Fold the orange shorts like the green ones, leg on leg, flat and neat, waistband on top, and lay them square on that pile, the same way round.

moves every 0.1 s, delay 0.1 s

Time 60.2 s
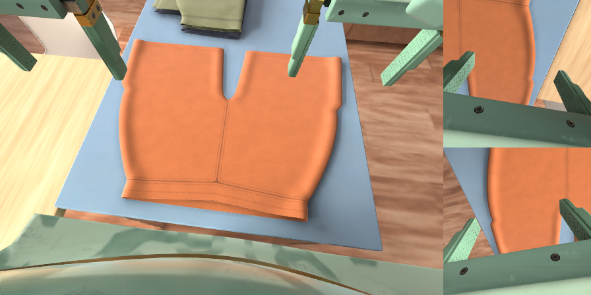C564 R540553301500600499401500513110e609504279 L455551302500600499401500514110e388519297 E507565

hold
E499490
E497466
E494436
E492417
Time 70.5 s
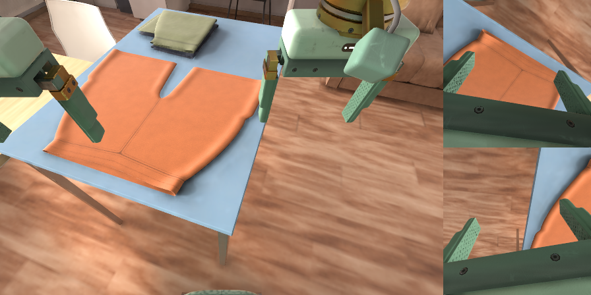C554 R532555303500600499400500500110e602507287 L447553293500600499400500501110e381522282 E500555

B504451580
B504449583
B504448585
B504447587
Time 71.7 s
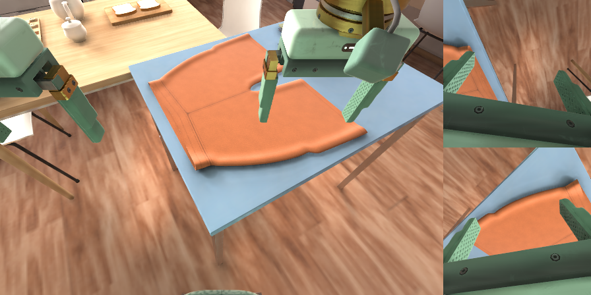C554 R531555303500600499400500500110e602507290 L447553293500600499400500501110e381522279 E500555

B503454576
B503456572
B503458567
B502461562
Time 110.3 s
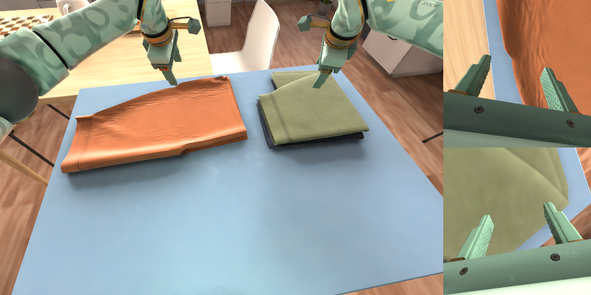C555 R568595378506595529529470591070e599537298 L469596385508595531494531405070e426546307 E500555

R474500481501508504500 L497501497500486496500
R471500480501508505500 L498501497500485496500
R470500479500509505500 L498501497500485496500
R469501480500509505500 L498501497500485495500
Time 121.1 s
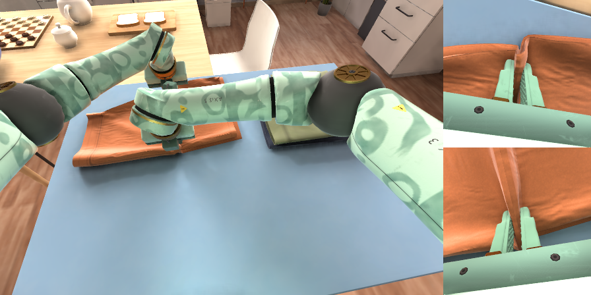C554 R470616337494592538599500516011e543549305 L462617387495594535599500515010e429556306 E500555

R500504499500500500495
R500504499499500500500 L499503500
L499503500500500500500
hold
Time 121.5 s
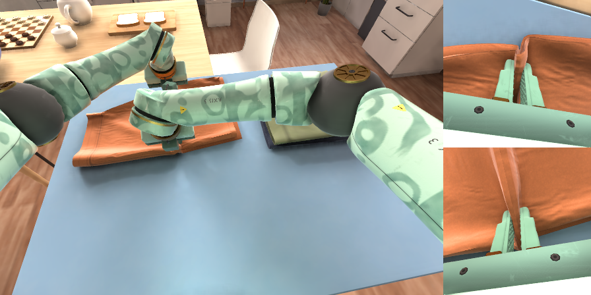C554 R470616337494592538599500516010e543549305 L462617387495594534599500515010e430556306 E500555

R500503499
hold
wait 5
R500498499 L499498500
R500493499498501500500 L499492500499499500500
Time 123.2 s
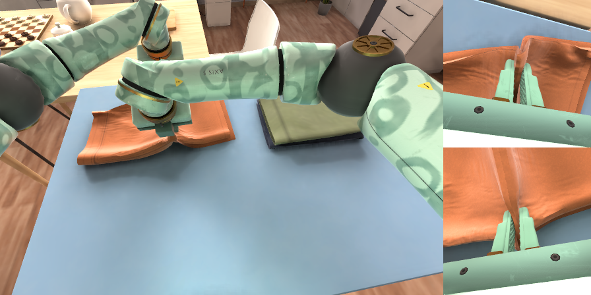C555 R470601337494593536599500516009e544539306 L462601387494594535599500516009e426547307 E500555

R500475500500501501500 L500474499
R500474499500500502500 L500473499501500501500
R501474499500500503500 L501473499
R501472499499500504500 L501472499501500502500
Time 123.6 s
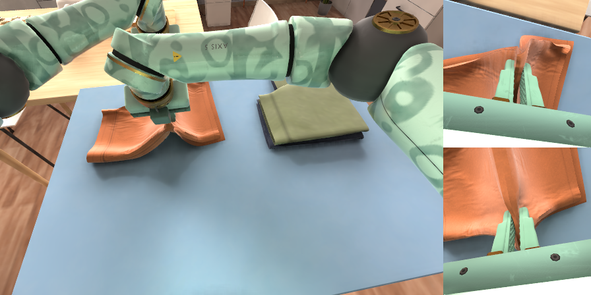C555 R470592337493593536599502515009e545535306 L462592387493593536599501516009e425543307 E500555

R501473498499500506500 L501472499501500504500
R500472498499500507500 L501472499502500504500
R501472498499500508500 L502472499501500504500
R501472499499500508500 L501472499501501504500
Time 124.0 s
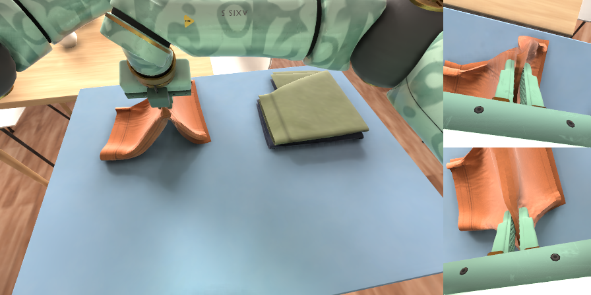C555 R471579336483592535598512515008e551529307 L463579386489592537599506516009e427534308 E500555

R501473499499500508500 L502472499501501505500
R501473498499500508500 L502473499501500505500
R502473498499500508500 L502473499501500504500
R503474499499500508500 L503473499501500504500
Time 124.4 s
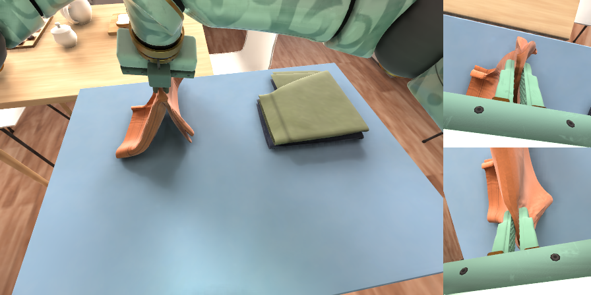C555 R471567336473590534596524515008e557527307 L463568386483591538598512515009e430526308 E500555

R503475499499500508500 L504474499501500504500
R504475499499500508500 L505475499501500504500
R505476499499500508500 L506476500501500504500
R506477499499500508500 L506477500501500504500
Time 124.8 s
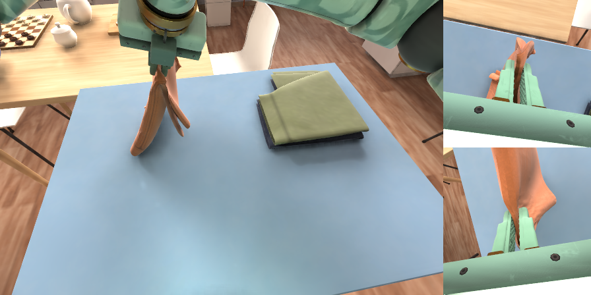C555 R473558336464587534593533515008e562526307 L465559386479590539597517515009e433521307 E500555

R506479499499500508500 L506479500501500505500
R506480499499500507500 L506480499501501504500
R505482499499500507500 L506481500501501504500
R504483499499500506500e509505500 L505483500501500503500
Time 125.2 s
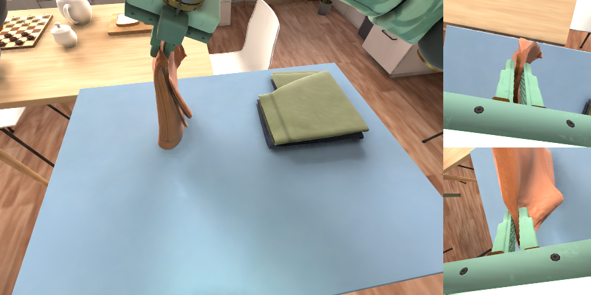C555 R476549337454582533589544514008e569526307 L468549386473588540596523515009e442515306 E500555

R505485499499500506500 L505484499501500503500
R504487499500500505500 L504486499501500503500
R502491499500500503500 L503491499
hold
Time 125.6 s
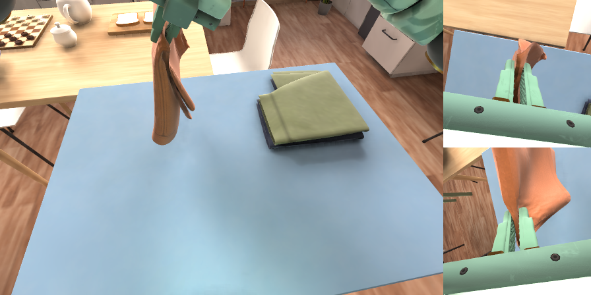C555 R477544336449580532586550514008e571527307 L469544386470586541595526515009e446512305 E500555

hold
hold
hold
hold
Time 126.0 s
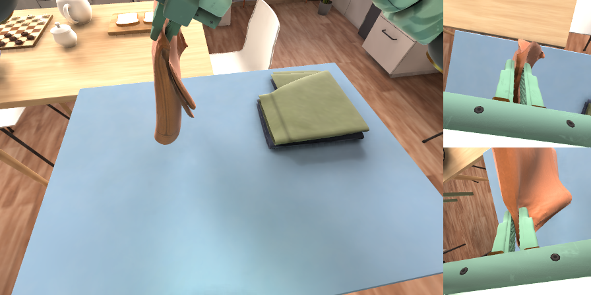C555 R477544337449580532586550513008e571527307 L470544386470586541595526515009e447512305 E500555

R500499498
hold
R500499498
hold
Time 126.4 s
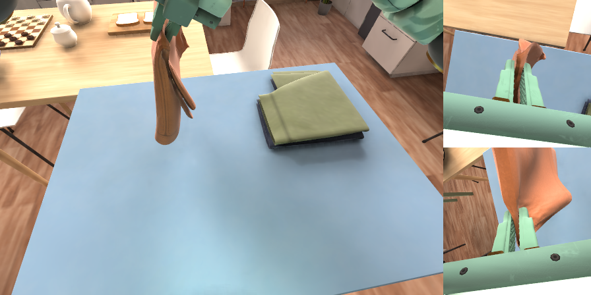C555 R477544336449580532586550513008e571527307 L470544386470586541595526515009e447512305 E500555

hold
hold
hold
hold
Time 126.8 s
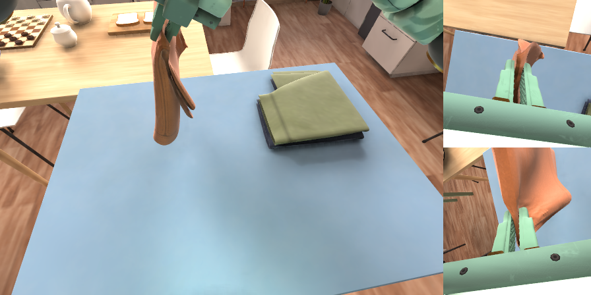C555 R477544336449580532586550513008e571527307 L470544386470586541595526515009e447512305 E500555

hold
hold
hold
hold
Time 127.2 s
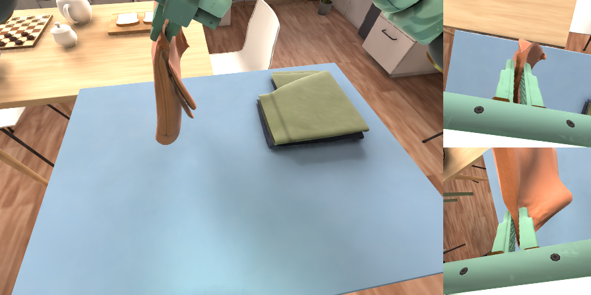C555 R477544336449580532586550513008e571527307 L470544386470586541595526515009e447512305 E500555

hold
hold
hold
hold
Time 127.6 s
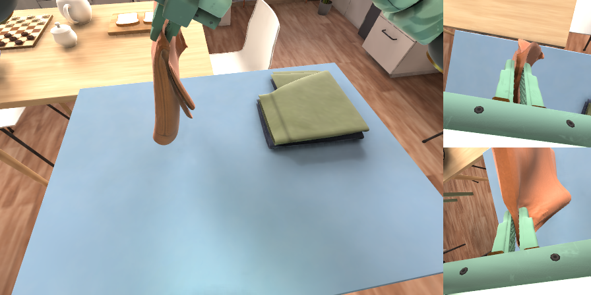C555 R477544336449580532586550513008e571527307 L470544386470586541595526515009e447512305 E500555

hold
hold
hold
hold
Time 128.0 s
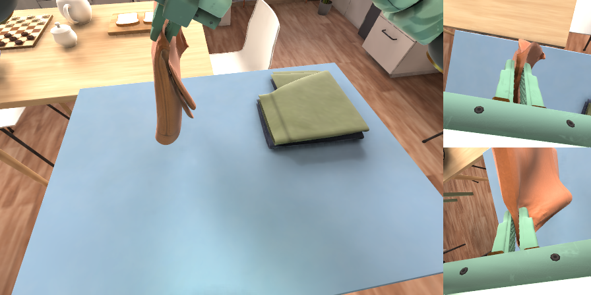C555 R477544336449580532586550513008e571527307 L470544386470586541595526515009e447512305 E500555

hold
hold
hold
hold
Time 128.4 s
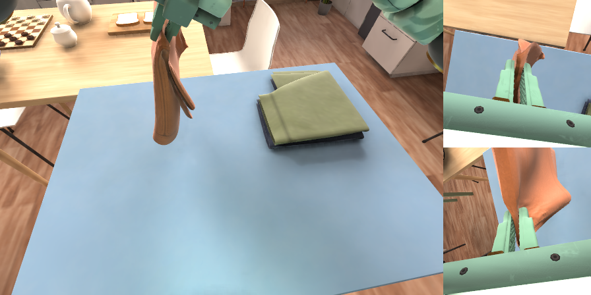C555 R477544336449580532586550513008e571527307 L470544386470586541595526515009e447512305 E500555

hold
hold
hold
hold
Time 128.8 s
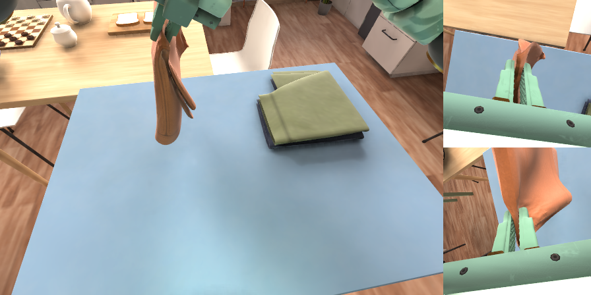C555 R477544336449580532586550513008e571527307 L470544386470586541595526515009e447512305 E500555

hold
hold
hold
hold
hold
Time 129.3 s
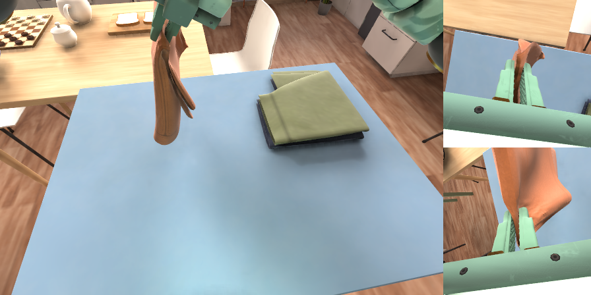C555 R477544336449580532586550513008e571527307 L470544386470586541595526515009e447512305 E500555

hold
hold
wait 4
B500499500
B501492500
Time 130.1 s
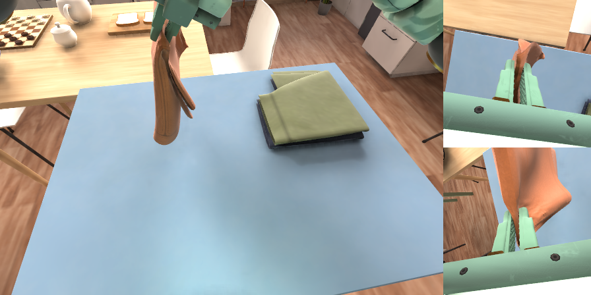C555 R477544336449580532586550513008e571527307 L470544386470586541595526515009e447512305 E500555

B503480500
B506466500
L504499500 B508454500
B509446500
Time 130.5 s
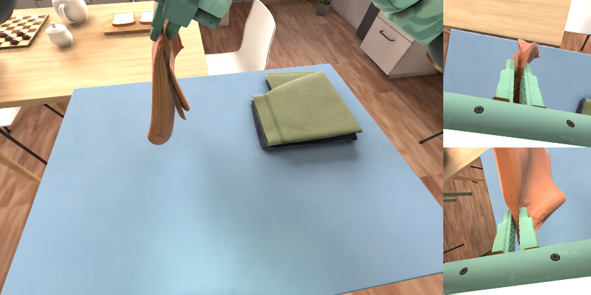C554 R477544336449580532586550513008e572527307 L470544386470586541595526515009e447512305 E500555

B510439500
B511436500
B511435500
B511437499
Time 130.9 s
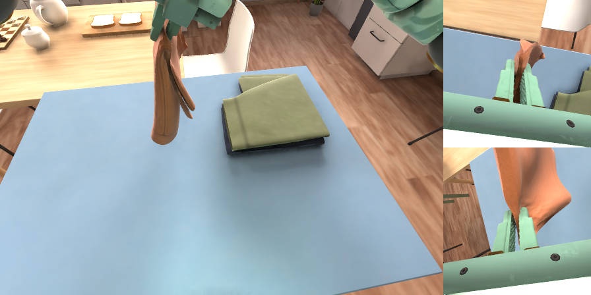C555 R477544336449579532586550513008e574527307 L469544386470586541595526515009e450512306 E500555

B510441499
B508449500
B506459500
B505471500
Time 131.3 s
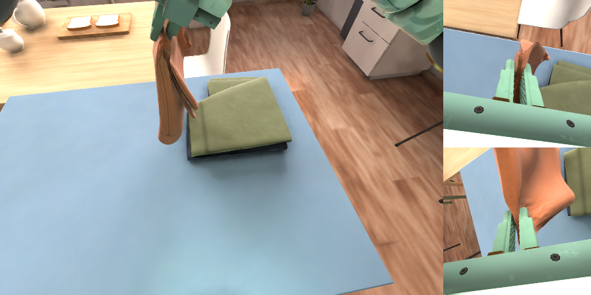C555 R477544336448579532585550513008e572527307 L469544386470586541595526515009e448512305 E500555

B503484500
hold
hold
hold
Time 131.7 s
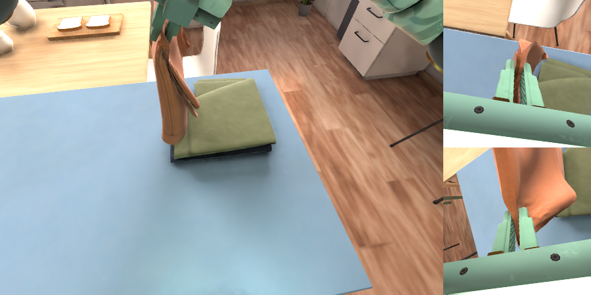C555 R477544336448579532585550513008e571527306 L469544386470586541595526515009e446512305 E500555

hold
hold
R500499499 L500499499
hold
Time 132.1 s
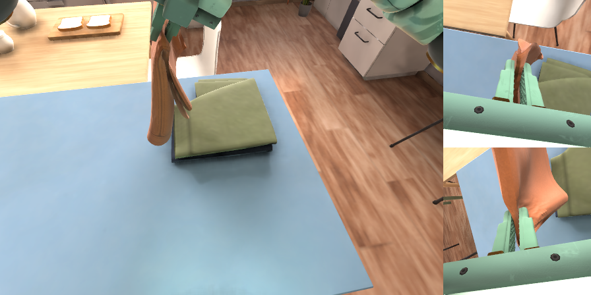C555 R477544336449580532586550513008e571527307 L469544386470586541595526515009e447512305 E500555

R499499498 L498498499 B500500499
R497499498500499500500 L496499499 B500500498
R495499498 L493499498500499500500 B500500495
R493499498500498500500 L490499497500498500500 B500500493
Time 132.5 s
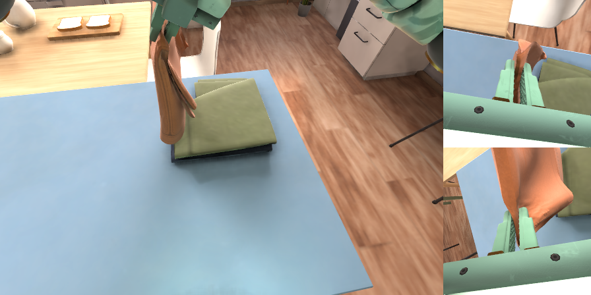C555 R476544336448580532586550514008e570527307 L468544386470586541595526515009e445512305 E500555

R492499497 L488498497500498500500 B500500490
R490499496500498501500 L486499496501498500500 B500500488
R488498496500497501500 L483499496501497500500 B500500486
R486499496500496500500 L481499495500497500500 B500500485
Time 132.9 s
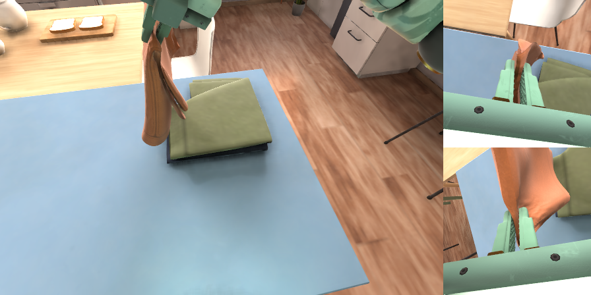C555 R473544335447579530585550516008e567527307 L463544385469586540595526518009e439511305 E500555

R484499495500497500500 L479498494500497500500 B500500483
R483499494500497500500 L477498493500496500500 B500500482
R483498494500496500500 L475498492500495500500 B500500480
R482499493500495500500 L474499492500495500500 B500500479
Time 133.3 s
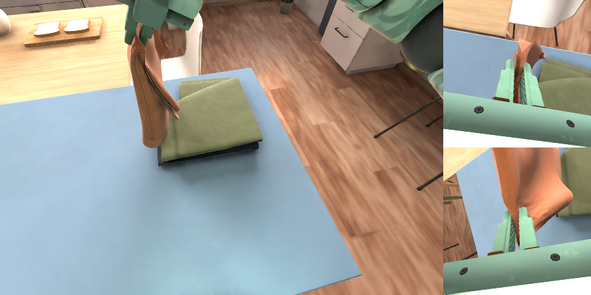C555 R466544334446580527584550521008e561526307 L454544383467586538594526523009e430510304 E500555

R481499493500495501500 L472499491500496500500 B500500477
R479499492500496501500 L471499490500496500500 B500500477
R479499491500495500500 L471499489500495500500 B500500476
R479499491501495500500 L471499489500495501500 B500500475
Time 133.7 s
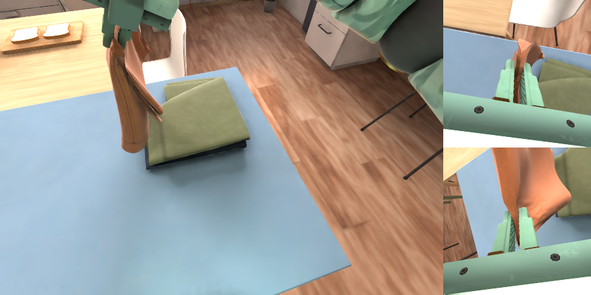C555 R459544332444579524583550525008e555526307 L444544380465586536592526529009e421510302 E500555

R479499491501495500500 L471499488500495501500 B500500475
R479499490500495500500 L471499487500495500500 B500500475
R479499490500495500500 L470499487500495500500 B500500475
R480498490500495501500 L471498487500495500500 B500500475
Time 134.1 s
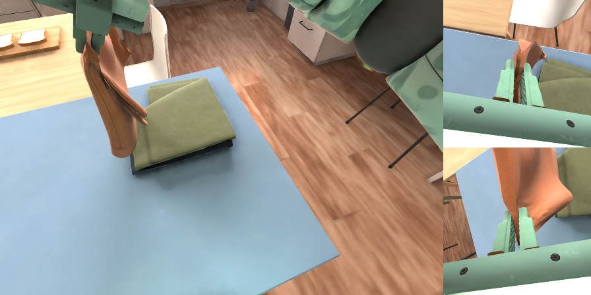C555 R448544328443580519581550533008e546525305 L430544375462586533590526536009e410509298 E500555

R481498490500496501500 L473498487500495500500 B500500476
R482499489500496500500 L474499486500495500500 B500500477
R482499489500496500500 L475499486500496500500 B500500478
R483499489500496500500 L476499487500496500500 B500500479
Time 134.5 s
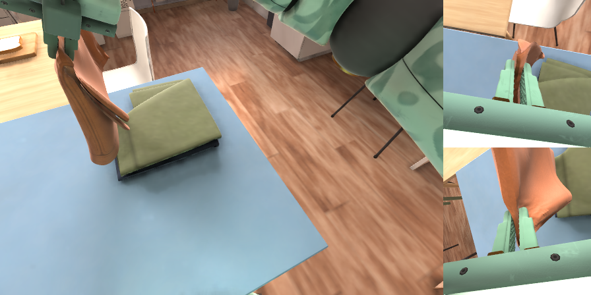C555 R440544324442580516578550538008e539524303 L418544369460586530587526542009e401509293 E500555

R484499490500496501500 L478499487500496501500 B500500480
R486499491500496501500 L480499488500496501500 B500500481
R487499491500496500500 L482498488500496500500 B500500483
R489498492500497500500 L483499489500497500500 B500500485
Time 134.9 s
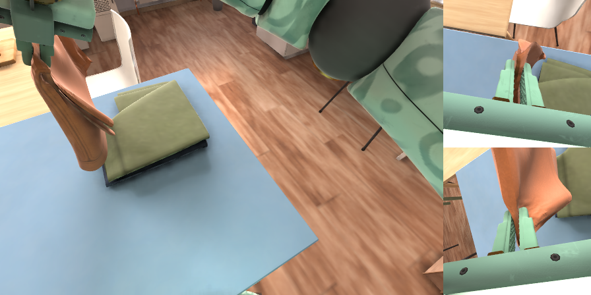C555 R434544320441579512576550542008e533524301 L409544365458586528584526547009e395509288 E500555

R490499492500497500500 L485499490500498500500 B500500487
R492499493 L488499492500498500500 B500500488
R493499495500498500500 L491499494500498500500 B500500490
R495498496 L493499495 B500500493
